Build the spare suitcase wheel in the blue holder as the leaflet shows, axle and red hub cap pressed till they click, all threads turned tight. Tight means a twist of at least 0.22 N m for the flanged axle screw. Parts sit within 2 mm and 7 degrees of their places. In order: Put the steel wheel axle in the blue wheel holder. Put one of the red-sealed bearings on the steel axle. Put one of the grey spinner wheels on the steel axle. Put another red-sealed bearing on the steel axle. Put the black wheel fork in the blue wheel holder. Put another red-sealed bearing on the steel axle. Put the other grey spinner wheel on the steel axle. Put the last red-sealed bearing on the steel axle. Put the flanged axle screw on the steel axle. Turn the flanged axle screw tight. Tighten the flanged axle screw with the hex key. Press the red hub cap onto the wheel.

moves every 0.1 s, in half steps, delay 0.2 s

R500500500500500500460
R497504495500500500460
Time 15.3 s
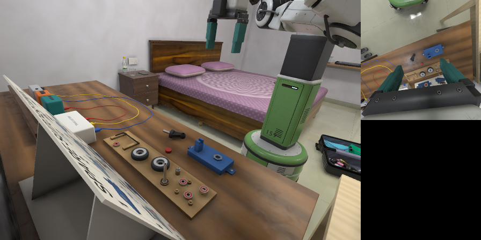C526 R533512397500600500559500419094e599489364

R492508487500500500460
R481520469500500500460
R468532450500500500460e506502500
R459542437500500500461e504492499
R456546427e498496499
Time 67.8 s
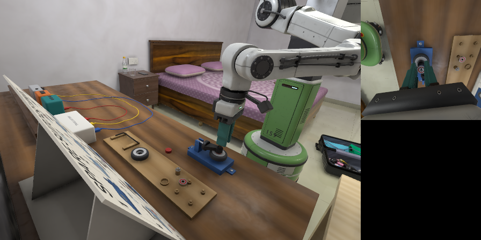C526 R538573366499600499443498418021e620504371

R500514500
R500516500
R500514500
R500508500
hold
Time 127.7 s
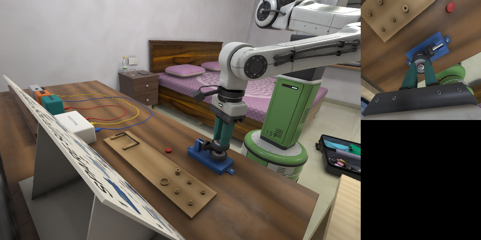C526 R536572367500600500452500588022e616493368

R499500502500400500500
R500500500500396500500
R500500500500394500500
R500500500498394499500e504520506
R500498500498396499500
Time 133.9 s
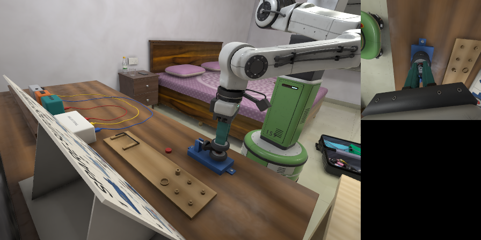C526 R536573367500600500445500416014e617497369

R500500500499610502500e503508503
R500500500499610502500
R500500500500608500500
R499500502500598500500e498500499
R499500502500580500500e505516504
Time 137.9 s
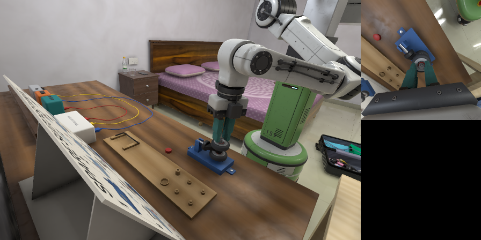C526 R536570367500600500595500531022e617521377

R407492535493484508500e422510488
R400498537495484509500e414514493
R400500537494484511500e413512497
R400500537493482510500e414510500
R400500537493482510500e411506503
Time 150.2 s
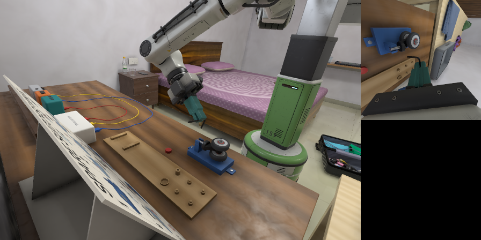C526 R518557369547564439566429477003e548469374

R456506520503478530500
R458506520502478528500
R456504520502478528500
R456504520503478530500
R456504520503478530500
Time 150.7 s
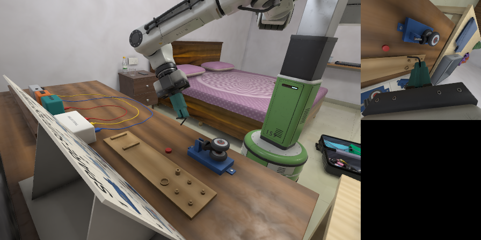C526 R507559374541575448585448491003e547472373

R455504517501478530500e497504501
R454504519501478530500
R456504520503478530500
R454504519503478530500
R455504517501476530500
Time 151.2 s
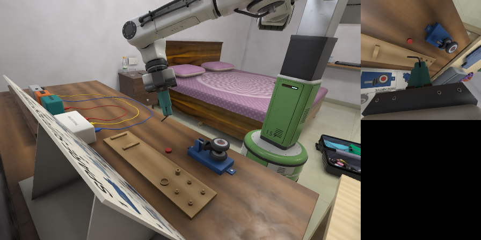C526 R495560379528586457596473509003e547474374

R454504519501478530500
R457504518503478530500
R457506518503478530500e498508499
R457510516501478530500
R459514516502478528500
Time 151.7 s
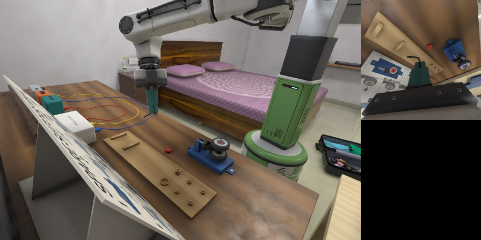C526 R483561384512592464595499530003e547479373

R462518515502478528500
R460518514501478530500
R459528516501480530500
R457536516501480530500
R457544516503478530500e491538510
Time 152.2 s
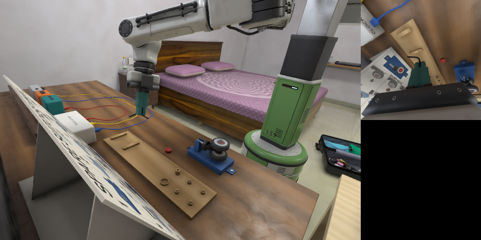C526 R472566388495594465584523549003e546484374

R460552514504478528500e490542512
R467556511502480526500e496554511
R475558507500486521500e506572513
R486546504500492513500e513574512
R497534501e513560511
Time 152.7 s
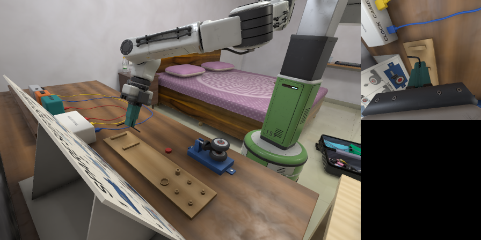C526 R461579391478591465565541564003e544495377

R500516500
hold
R502500501
hold
hold
hold
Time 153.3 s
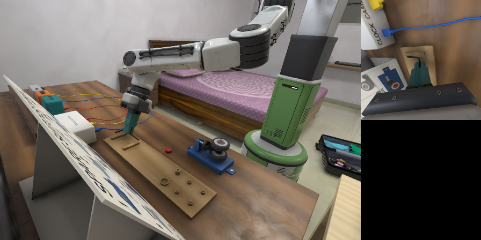C526 R460586392476590464562543566003e546507379

R500506500497500503500e503514503
R500512500494500504500e507522504
R500512500496500505500e509524505
R500510500e509522505
Re505516504
R500502500
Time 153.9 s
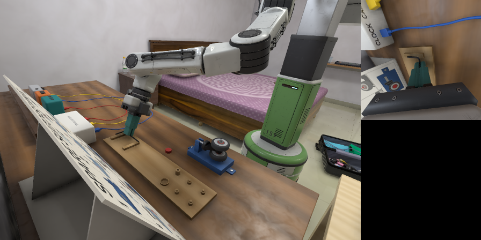C526 R460588392473589462561546565003e548512380

hold
hold
R500498500498500499510
R500498500498500499509
hold
R500500500
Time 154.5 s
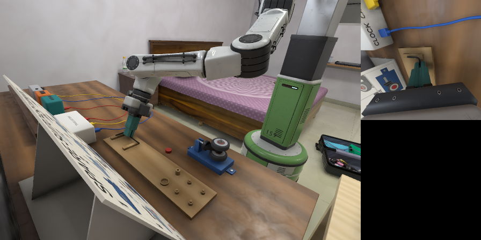C526 R460588392473588462561546564003e548513380

hold
hold
R501496503
R503490505e507504498
R504484506e511510499
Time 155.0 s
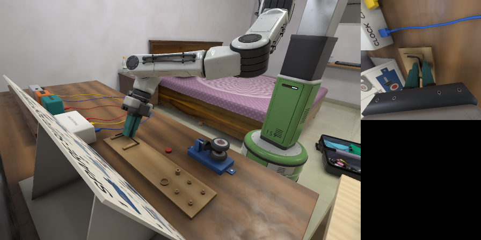C526 R460588392473588461561547564012e548513380

R506484506e511512499
R504488506e509508499
hold
hold
hold
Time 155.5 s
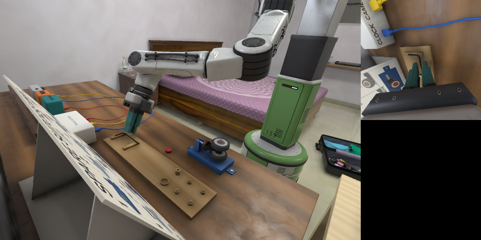C526 R461585393473588462561547564012e550515380

R502486501500500500524
R504474499e511504497
R515468492500502500500e527514494
R527470488501506496500e539518489
R530474484503516490500e540514487
R529484488506526487500
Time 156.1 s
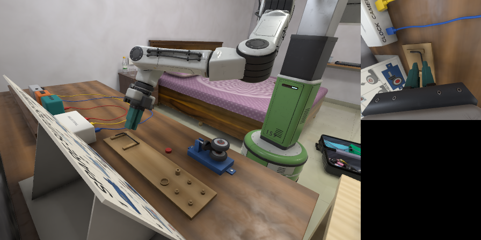C526 R463581393473588462561546564015e553516379

R531492489507532485500
R536496486505532485500
R541498484505532483500
R543500482507532483500
R544500480507532483500e535480482
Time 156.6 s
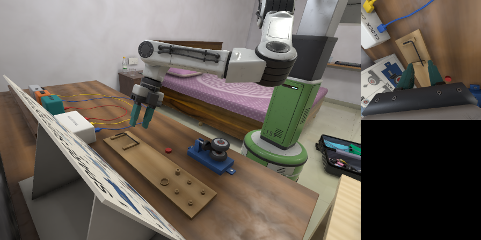C526 R472577388476593473581535547036e565515374

R543502482507530483500e530478484
R539502483507530483500
R538504485507532483500
R536506486507532485500
R533506488505532485500
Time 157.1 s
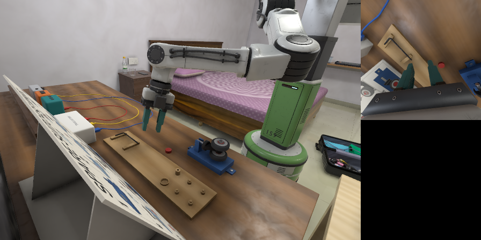C526 R483577384484598485596519523036e573510370

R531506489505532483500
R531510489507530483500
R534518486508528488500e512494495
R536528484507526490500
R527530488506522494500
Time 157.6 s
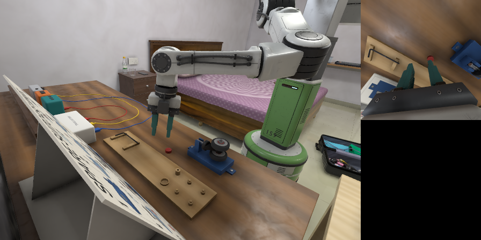C526 R491579381494600493600505497036e575509369

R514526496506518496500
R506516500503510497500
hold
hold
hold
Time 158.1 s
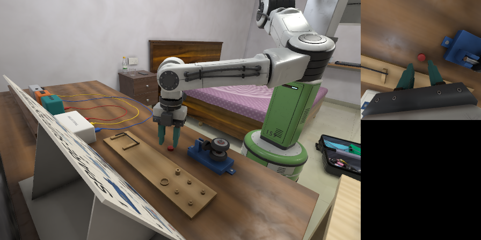C526 R497586378500600499598500479036e578510369

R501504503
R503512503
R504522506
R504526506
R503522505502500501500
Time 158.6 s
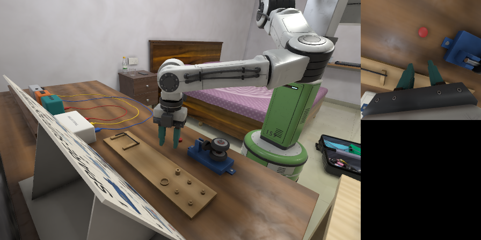C526 R498587379500600499598500479036e578511369

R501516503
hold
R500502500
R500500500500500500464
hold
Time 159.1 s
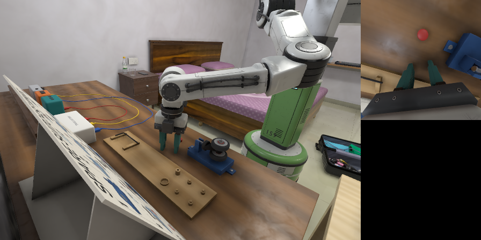C526 R498592379500600500598500479036e579514371

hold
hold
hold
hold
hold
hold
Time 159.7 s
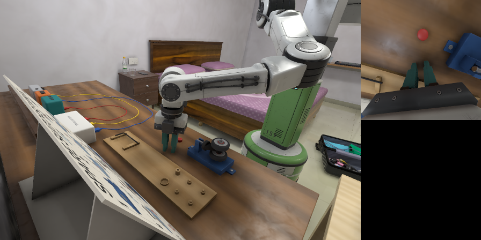C526 R498592380500600500598500479014e578514371

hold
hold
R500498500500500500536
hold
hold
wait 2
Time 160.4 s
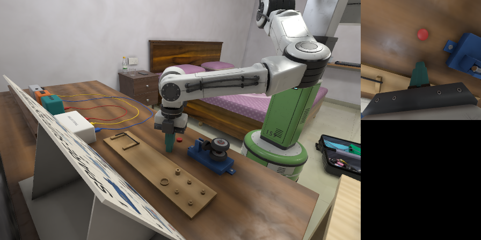C526 R498592380500600500598500479000e578514371

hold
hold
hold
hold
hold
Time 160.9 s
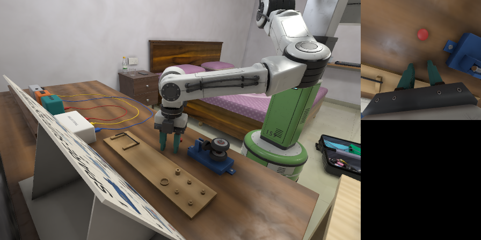C526 R498592380500600500598500479036e578514371

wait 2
R500488500
R500476500
R500468500e501478492
R502470501
R500482500
R500494500
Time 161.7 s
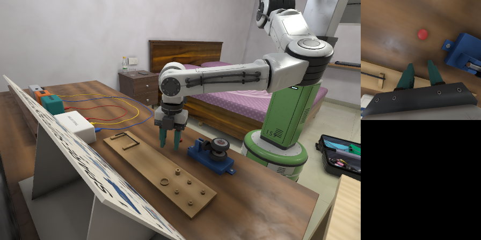C526 R498588380500600500598500479036e579512370

hold
hold
R504500508
R509500518
R516500535
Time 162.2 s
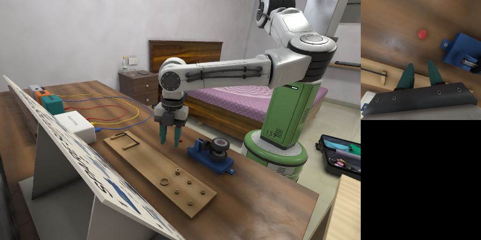C526 R498586380500600500598500479036e579511369

R522500549
R526500557
R525500554e511502499
R518498542
R513498525
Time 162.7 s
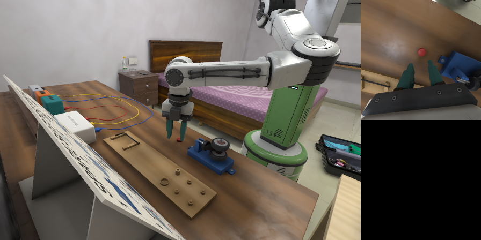C526 R503586391499600500598501479036e582512369

R506500513
hold
hold
hold
R501506503
R503512505
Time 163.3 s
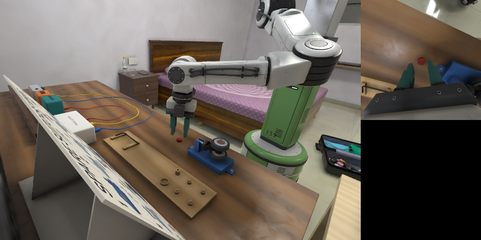C526 R506586396500600500598500479036e583513369

R504520506
R505526504
R503524503
R501516503
hold
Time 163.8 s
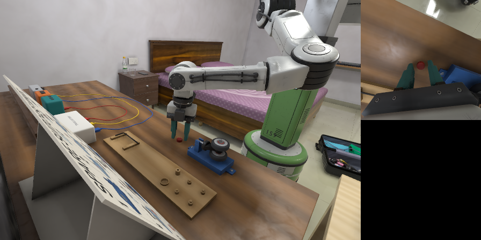C526 R507591397500600500598500479036e584515370

R500502500
R500500500498500499464
hold
hold
hold
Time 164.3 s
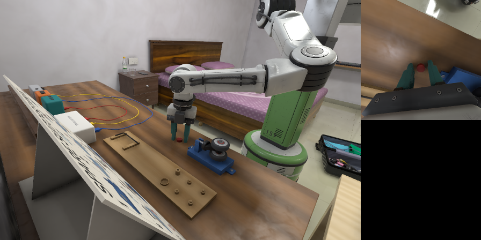C526 R507592397500600500598500479036e583516371

hold
hold
hold
hold
R500486500
R500470500
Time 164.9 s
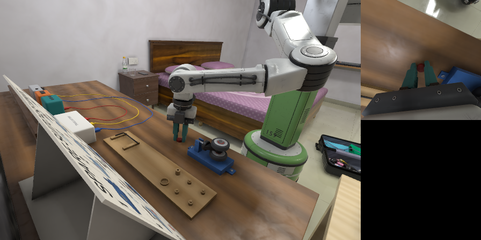C526 R507592397500600499598500479021e583516371

R500444500500506500500e500468487
R502422501500512500500e500452481
R509406492501518498500e507442479
R516402484501522498500e519442481
R526418472500526500500e535446484
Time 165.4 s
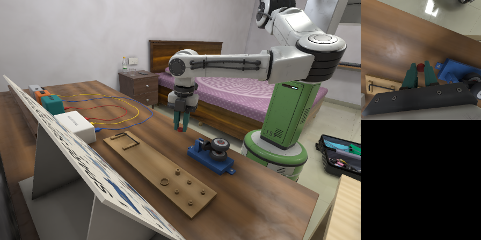C526 R507579397500600499596500473021e584510368

R537440463500530500500e548456488
R549462453501532498500e561464492
R556478442501536498500e570470497
R565492435500538500500e583478503
R569498430500536500500e585482508
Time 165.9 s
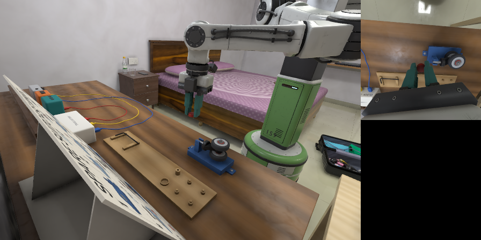C526 R516562387500600500586500448021e594497365

R568502431500534500500e578484512
R562502436500532500500e568504518
R546502454498524499500e549524518
R530502472498516499500
R512502487
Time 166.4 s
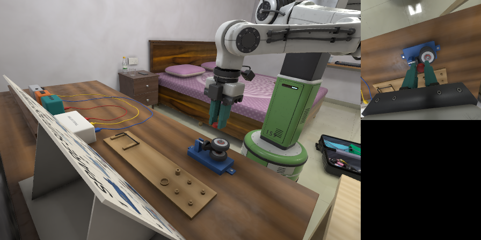C526 R534561369499600500565500424021e615493367

R504498495
hold
hold
R499508502
R501518503
R503528503
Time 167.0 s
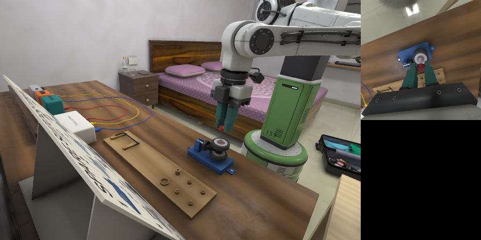C526 R536562367500600499561500421021e619495369

R504534501
R502530501
R501520503
R502514501
R500510500
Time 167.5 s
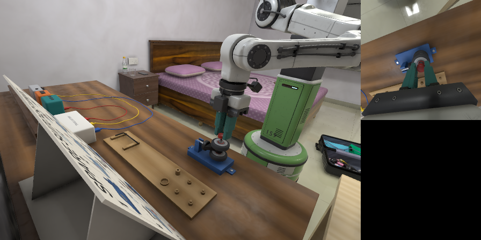C526 R537569367500600499561500421021e619500370

hold
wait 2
R500504500
R500508500
R500512500
R500516500
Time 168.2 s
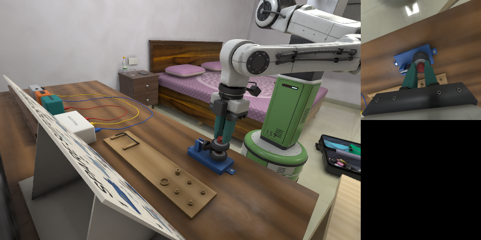C526 R537571367500600499561500421021e619501370

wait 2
R500510500
R500504500
R500498500
R499494502
hold
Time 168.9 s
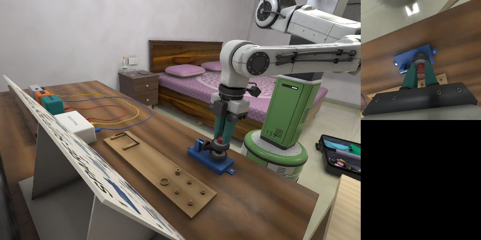C526 R537571367500600499561500421021e619501370

hold
R500496500
R500498500502500501524
hold
R500498500500500500500
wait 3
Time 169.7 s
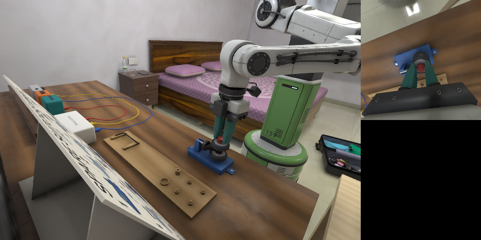C526 R537571367500600500561500421028e619502370

R499498502500500500540
R499488502500500500540
R500472500500500500540
R504444501e506464494
R508420507e513450494
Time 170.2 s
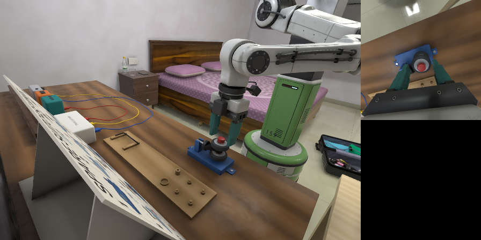C526 R537570367500600500561500421063e619501370

R522408517e523460501
R532406525e535480509
R536410526e530494512
R534420524e526494510
R526444519e517498507
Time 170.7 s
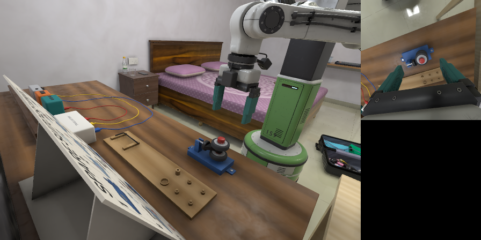C526 R542547371499600499561500421094e626492371

R517464514e507502504
R508484507e506498502
Re502496501
hold
hold
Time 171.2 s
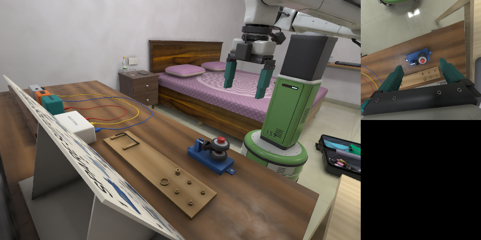C526 R547536375499600499561500421094e629491372

hold
hold
hold
hold
hold
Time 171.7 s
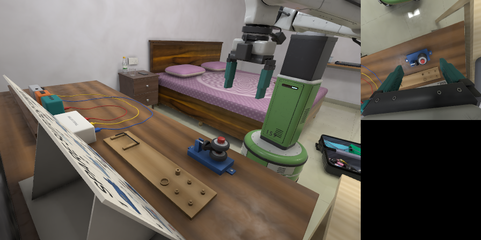C526 R547536375500600500561500421094e629491372

hold
hold
hold
hold
hold
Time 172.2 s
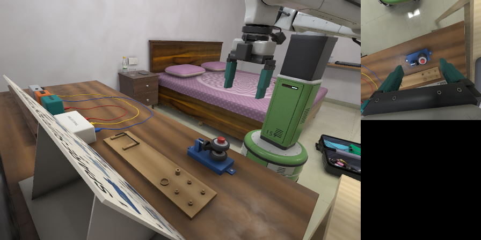C526 R547536375500600500561500421094e629491372

done
